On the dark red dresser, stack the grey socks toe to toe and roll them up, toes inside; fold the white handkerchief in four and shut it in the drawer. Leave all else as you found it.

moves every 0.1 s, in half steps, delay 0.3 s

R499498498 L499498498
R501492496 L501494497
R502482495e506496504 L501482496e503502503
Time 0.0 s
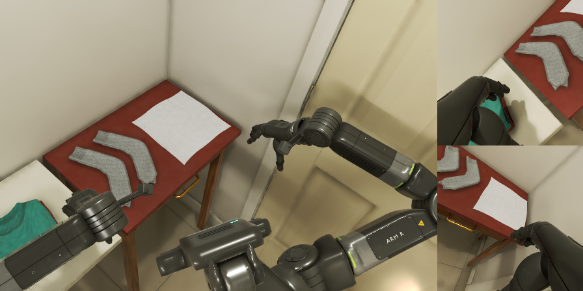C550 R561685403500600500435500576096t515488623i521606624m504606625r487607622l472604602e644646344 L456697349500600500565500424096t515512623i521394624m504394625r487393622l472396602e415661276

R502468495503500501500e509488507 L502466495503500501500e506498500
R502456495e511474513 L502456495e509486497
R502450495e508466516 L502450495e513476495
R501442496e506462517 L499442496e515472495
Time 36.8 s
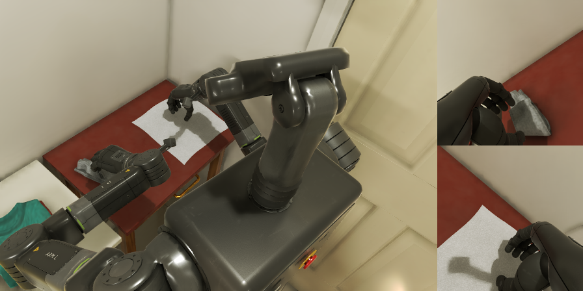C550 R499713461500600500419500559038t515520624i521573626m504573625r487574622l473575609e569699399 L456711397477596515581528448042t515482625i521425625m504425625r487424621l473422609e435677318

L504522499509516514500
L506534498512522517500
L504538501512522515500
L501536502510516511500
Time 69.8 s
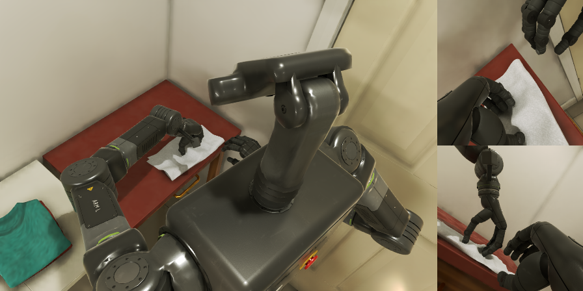C550 R541718426438561548452421538026t515526624i521567626m504567625r487568622l472570609e637680348 L510726436500600500436500423042t515483624i521425625m504426625r487425621l472422609e456663351

Lt500495500i500505500m500504500r500505500l500505500
Li500505500m500504500r500505500l500505500
Lt501495500i500505500m500504500r500505500l500505500
Lt501495500i500505500m500504500r500505500l501506500
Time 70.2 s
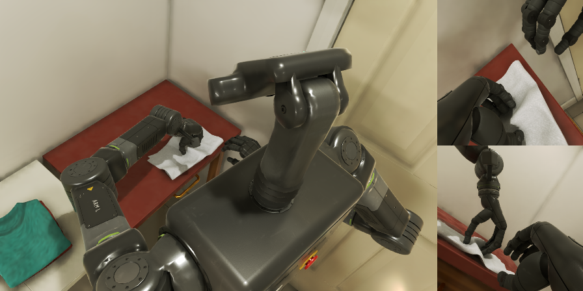C550 R541718426438561548452421538026t515526624i521567626m504567625r487568622l472570609e637680348 L510726436500600500436500423035t514480624i521430625m504431625r487431621l472427609e456663351

Lt501495500i500505500m500504500r500505500l501506500
Lt500495500i500505500m500504500r500505500l500506500
Lt500494500i500505500m500504500r500505500l500506500
Lt500494500i500505500m500504500r500505500l500506500
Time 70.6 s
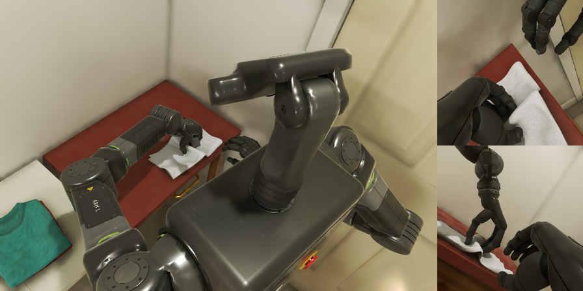C550 R541718426438561548452421538026t515526624i521567626m504567625r487568622l472570609e637680348 L510726436500600500436500423025t515475624i521435625m504436625r487437621l472434610e456663351

Lt500494500i500505500m500504500r500505500l500506500
Lt500494500i500505500m500504501r500505500l500506500
Lt500494500i500506500m500504501r500505500l500506500
Lt500493500i500506500m500505500r500505500l500506500
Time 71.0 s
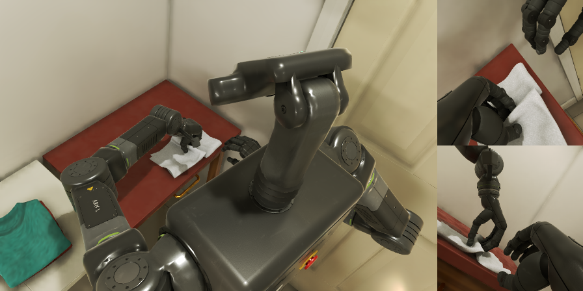C550 R541718426438561548452421538026t515526624i521567626m504567625r487568622l472570609e637680348 L510726436500600500436500423014t515470625i521441626m504441625r487444621l472441610e456663351

Lt500493499i500506499m500506499r500505500
Lt500492499i500507498m500506499
Lt501496499m500506500
Li499502500m500506500
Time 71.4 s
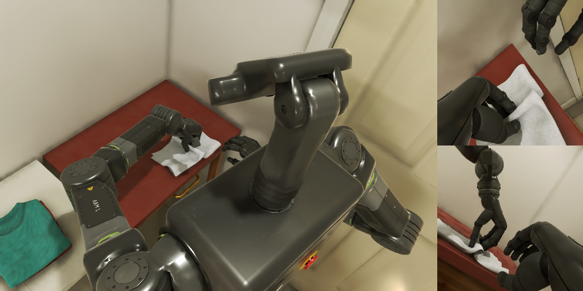C550 R541718426438561548452421538026t515526624i521567626m504567625r487568622l472570609e637680348 L510726436500600500436500423003t514464625i521447626m504446626r487450622l472449610e456663351

Lt501488496i499505498m500502498
Lt502481494i498509497m501503498
Lt502476492i499511496m501504497
hold
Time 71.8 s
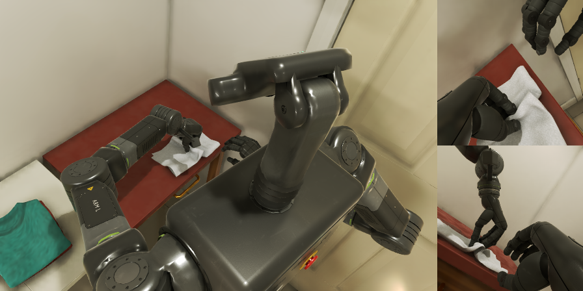C550 R541718426437561548452421538026t515526624i521567626m504567625r487568622l472570609e637680348 L510726436500600500436500424000t515464626i522449626m504451626r487453622l472451610e456662351

hold
Lt502477491
Li497512495
L495494498
L495472498
L496446499500498500500
L497428499502496499500
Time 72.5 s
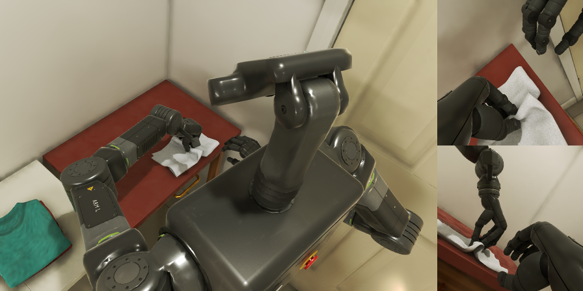C550 R541718426437561548452421538026t515526624i521567626m504567625r487568622l472570609e637680348 L510726436500600500436500423000t515462625i522449626m504449626r487453622l472451610e456662351

L499414498500496500500e477454508
L500404500500494500500e480446509
L498396501500492500500e483442511
L497394499499492498500e484444508
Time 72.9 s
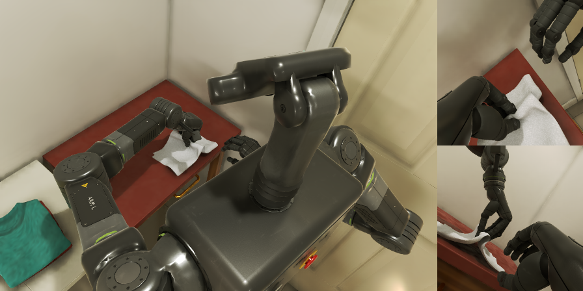C550 R541718426438561548452421538026t515526624i521567626m504567625r487568622l472570609e637680348 L509717435500600500437500423000t515462625i521448626m504449626r487453622l472451610e453658351

L497416499
L499456498498498501500
hold
L498500501500500500500
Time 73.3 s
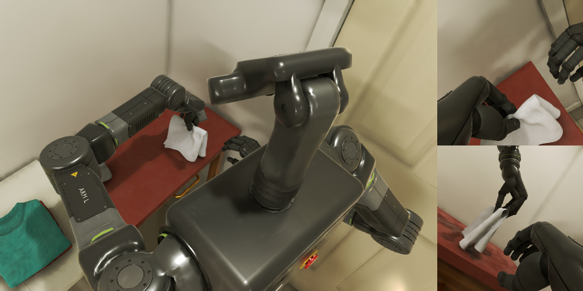C550 R541718426438561548452421538026t515526624i521567626m504567625r487568622l472570609e637680348 L509697435500600501441500420000t515462625i521448626m504449626r487453622l472451610e448647353

hold
hold
L497498499
hold
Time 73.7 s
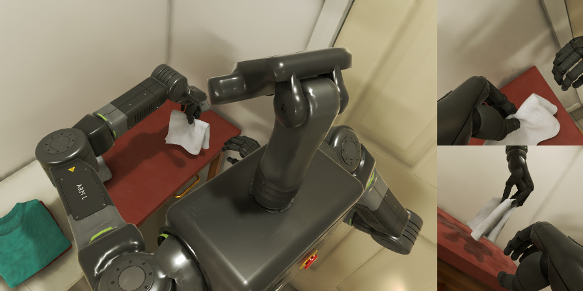C550 R541718426438561548452421538026t515526624i521567626m504567625r487568622l472570609e637680348 L509691435500600500441500419000t515462625i521448626m504449626r487453622l472451610e448644353

hold
hold
hold
L496500499
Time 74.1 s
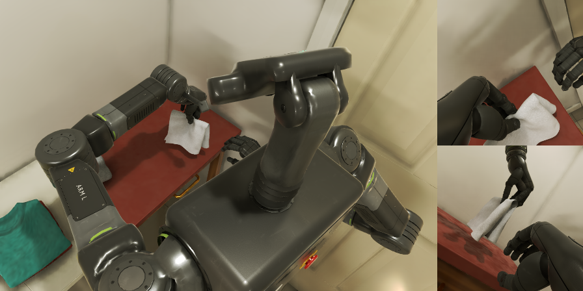C550 R541718426438561548452421538026t515526624i521567626m504567625r487568622l472570609e637680348 L509691435500600500441500419000t515462625i521448626m504449626r487453622l472451610e448644353

L492500501 B498499499
L486498503500498500500 B496499497
L482498502 B495498496
L477498502500498500500 B493497495
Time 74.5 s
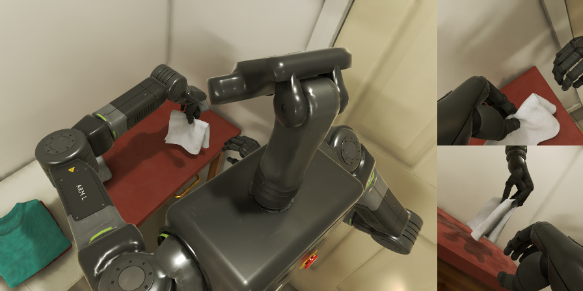C550 R541718426438561548452421538026t515526624i521567626m504567625r487568622l472570609e637680348 L509691435500600500441500419000t515462625i521448626m504449626r487453622l472451610e448644353

L472498504500498500500 B491496494
L469498507500496500500 B490496493
L464498507500496500500 B489496492
L458498509500496500500 B488496492
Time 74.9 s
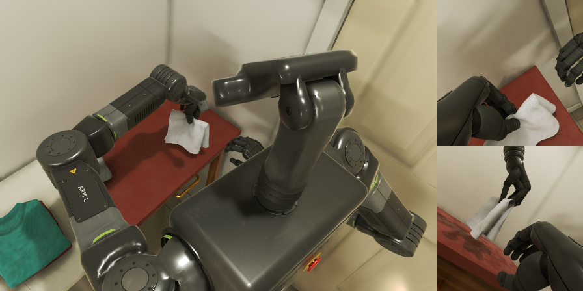C550 R544718425438561549452421538026t515526624i521567626m504567625r487568622l472570609e639680346 L509691435500600500441500419000t515462625i521448626m504449626r487453622l472451610e449645352

L454498508500496500500 B487495491
L452498509500496500500 B486494490
L453500511500496500500 B485494489
L453498511500496500500 B484494489
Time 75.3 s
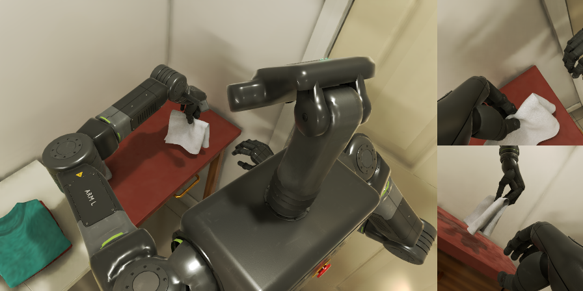C550 R551718422439561550453421540026t515526624i521567626m504567625r487568622l472570609e646680340 L509691435500600500442500419000t515462625i521448626m504449626r487453622l472451610e453645350

L448498510500494500500 B484494489
L448498508 B484494489
L448500510500496500500 B484494489
L447500511500494500500 B484494489
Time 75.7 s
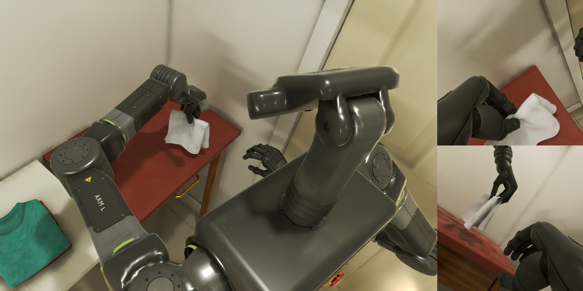C550 R559718419441561552454421541026t515526624i521567626m504567625r487568622l472570609e651680335 L509691436500600500441500419000t515462625i521448626m504449626r487453622l472451610e457645349

L450498510e489494493 B485495490
L452498509500496500500e490492495 B486495490
L455498510500496500500 B487495491
L458500509500496500500 B487495491
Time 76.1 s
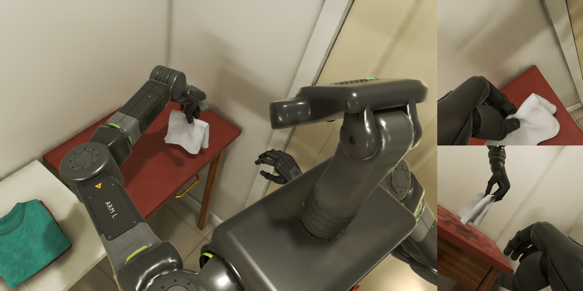C550 R569718415442561554455421542026t515526624i521567626m504567625r487568622l472570609e657680328 L509691436500600500442500419000t515462625i521448626m504449626r487453622l472451610e462645346

R498498501 L463500509500496500500 B488495492
L466500506 B490496493
L470498505502498499500 B492497494
L472500506 B493497495
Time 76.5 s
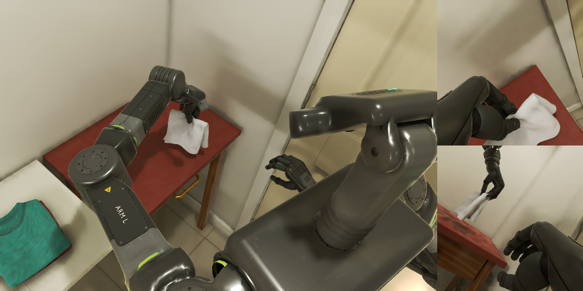C550 R577718411444561556457421543026t515526624i521567626m504567625r487568622l472570609e663680322 L508691436500600500442500419000t515462625i521448626m504449626r487453622l472451610e466644345

L479500506500498500500 B494498496
L488500502 B496499497
L494498500 B498499498
L494498500
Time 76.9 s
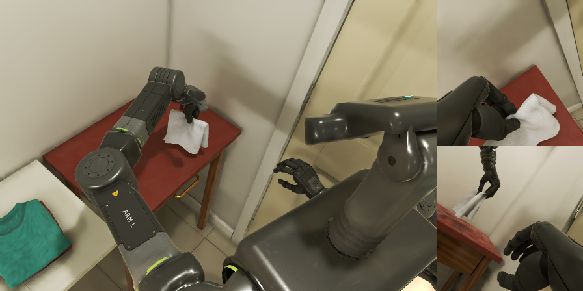C550 R582718408445561557457421544026t515526624i521567626m504567625r487568622l472570609e667680318 L508691436500600500441500419000t515462625i521448626m504449626r487453622l472451610e469644343

hold
hold
hold
hold
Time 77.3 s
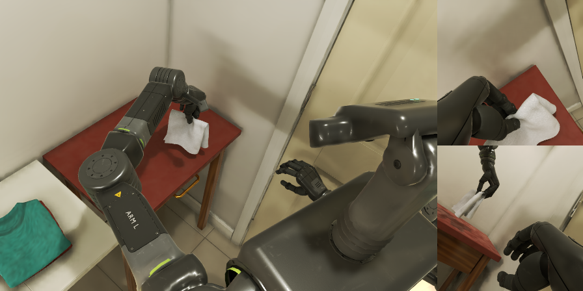C550 R584718408445561557458421545026t515526624i521567626m504567625r487568622l472570609e668680316 L509691436500600500441500419000t515462625i521448626m504449626r487453622l472451610e470644343

hold
hold
hold
hold
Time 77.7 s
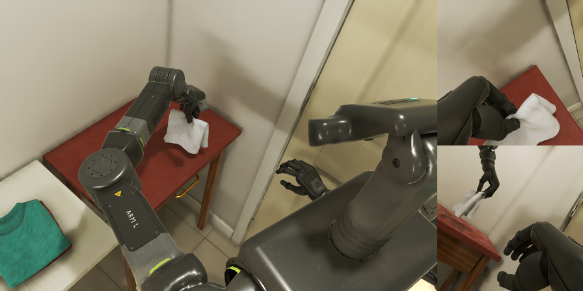C550 R584718408445561557458421545026t515526624i521567626m504567625r487568622l472570609e668680316 L508691436500600500441500419000t515462625i521448626m504449626r487453622l472451610e470644343

hold
hold
hold
R463516497503498503500
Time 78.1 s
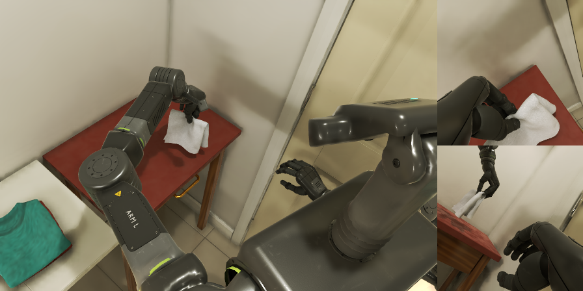C550 R584718408445561557458421545026t515526624i521567626m504567625r487568622l472570609e668680316 L508691436500600500441500419000t515462625i521448626m504449626r487453622l472451610e471644343

R425534493507496508500
R404542492510494509500
R406542492510494509500
R407542491508494510500
R407542491508494510500
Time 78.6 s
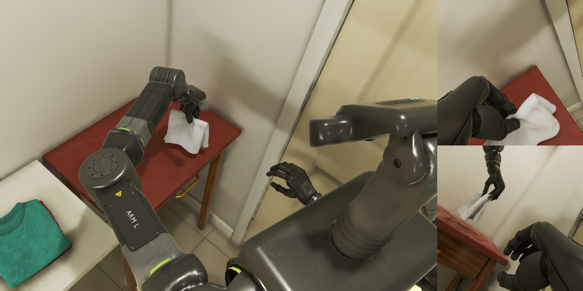C550 R574723407442557558460418541026t515526624i521567626m504567625r487568622l472570609e663685317 L509691436500600500441500419000t515462625i521448626m504449626r487453622l472451610e470644343

R407542491510492509500
R406544492510492509500
R407542491508494510500
R406542492508494510500
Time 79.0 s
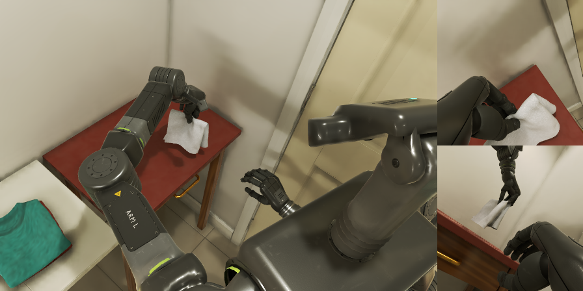C550 R553732405435548559465412533026t515526624i521567626m504567625r487568622l472570609e645699322 L508691436500600500441500419000t515462625i521448626m504449626r487453622l472451610e471644343

R408542493509494507500
R409542495509494507500
R416538498507494508500
R426534508505496507500
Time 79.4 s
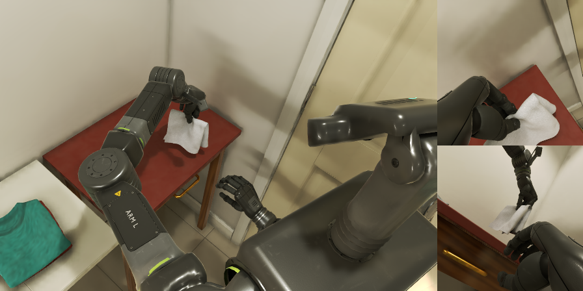C550 R536740404430541559469409527026t515526624i521567626m504567625r487568622l472570609e632705327 L508691436500600500441500419000t515462625i521448626m504449626r487453622l472451610e471644343

R438528518
R449522525500498500500
R460516525
R470512522
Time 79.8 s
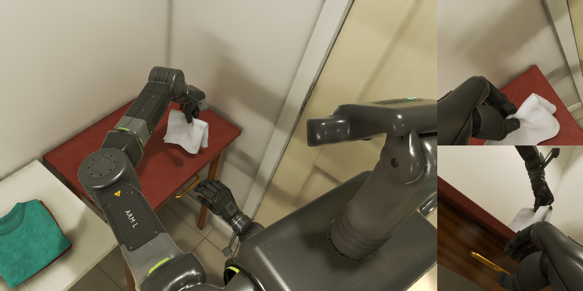C550 R518748405426534559474406521026t515526624i521567626m504567625r487568622l472570609e610709337 L508691436500600500441500419000t515462625i521448626m504449626r487453622l472451610e471644343

R481508513
hold
hold
hold
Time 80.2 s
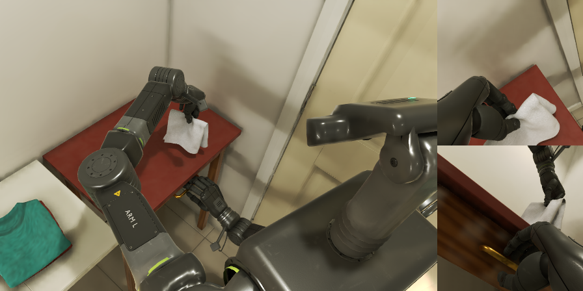C550 R511751410426534558473406521026t515526624i521567626m504567625r487568622l472570609e602709344 L508691436500600500441500419000t515462625i521448626m504449626r487453622l472451610e471644343

hold
hold
R504498499
hold
hold
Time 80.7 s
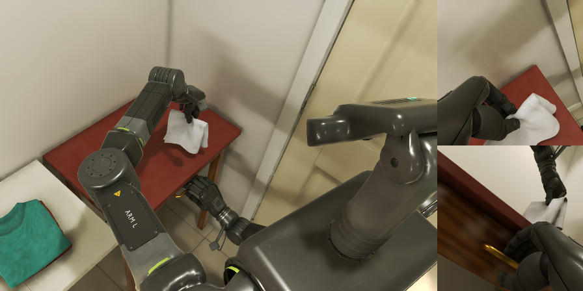C550 R511751410426534558473406521026t515526624i521567626m504567625r487568622l472570609e602709344 L508691436500600500441500419000t515462625i521448626m504449626r487453622l472451610e471644343

hold
Rt500504500i500495500m500497500r500497500l500497500
Rt500506500i500493500m500495500r500495500l500495500
Ri500493499m500495500r500495500l500495500
Rt500505500i500493499m500495500r500495500l500495500
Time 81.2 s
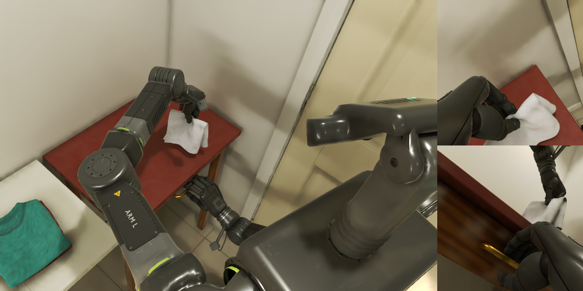C550 R512751410426535558473406522025t515527624i521567626m504566625r487567622l472569609e602709344 L508691436500600500441500419000t515462625i521448626m504449626r487453622l472451610e471644343

Rt500504500i500494500m500495500r500495500l500495500
Rt500504500i499500500m500495500r500495500l500495500
Rt500505500i500501500m500495500r500497500l501495500
Rt500505500m500499500r500500499l501495500
